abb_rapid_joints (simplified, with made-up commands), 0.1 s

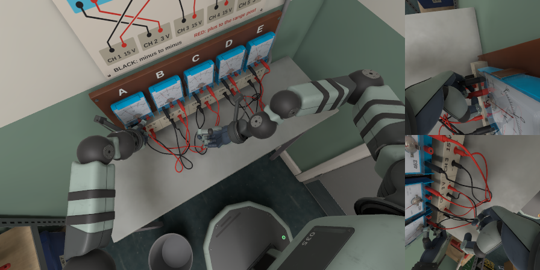R joints 61 52 110 128 44 30 89, 481 -50 174, 64 77 -5, 1 -7 -100, 11, tips 14 23 90, 14 56 91, 5 36 63, -8 34 56. L joints 77 23 109 70 68 16 64, 634 45 139, 50 -76 -42, 7 -45 89, 4, tips 11 -28 90, 15 -52 91, 5 -36 60, -9 -35 53. Torso joints 761. Base. Camera 289 88 762, 29 -24 -93, -66 -75 -1
T_ROB_R: MoveAbsJ [60.6,52.0,109.7,127.6,44.2,30.4,89.1], v10, fine, tool0;
T_ROB_R: g_MoveTo 10.9;
T_ROB_R: Set_thumb [14.0,22.9,90.5];
T_ROB_R: Set_index [14.3,56.5,91.4];
T_ROB_R: Set_middle [5.1,36.2,62.7];
T_ROB_R: Set_ring [-8.4,34.0,55.9];
T_ROB_L: MoveAbsJ [76.6,22.8,108.7,70.1,67.7,15.6,64.5], v10, fine, tool0;
T_ROB_L: g_MoveTo 4.0;
T_ROB_L: Set_thumb [11.3,-27.6,89.7];
T_ROB_L: Set_index [15.1,-52.0,91.2];
T_ROB_L: Set_middle [5.2,-36.5,59.8];
T_ROB_L: Set_ring [-8.8,-34.8,52.6];
Set_torso [760.6];
Set_base [0.0,0.0,0.0];

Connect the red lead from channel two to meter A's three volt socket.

T_ROB_R: MoveAbsJ [60.5,52.1,109.7,127.9,44.2,30.6,89.2], v20, fine, tool0;
T_ROB_R: g_MoveTo 11.3;
T_ROB_R: Set_thumb [14.0,22.5,90.0];
T_ROB_R: Set_index [14.1,56.6,91.4];
T_ROB_R: Set_middle [4.9,36.3,63.1];
T_ROB_R: Set_ring [-8.4,34.0,56.0];
T_ROB_L: MoveAbsJ [74.6,26.3,111.8,76.7,70.4,17.5,66.4], v300, fine, tool0;
T_ROB_L: g_MoveTo 10.0;
T_ROB_L: Set_thumb [14.8,-23.9,90.4];
T_ROB_L: Set_index [13.7,-55.9,91.4];
T_ROB_L: Set_middle [5.2,-36.9,63.7];
T_ROB_L: Set_ring [-8.3,-33.7,56.8];
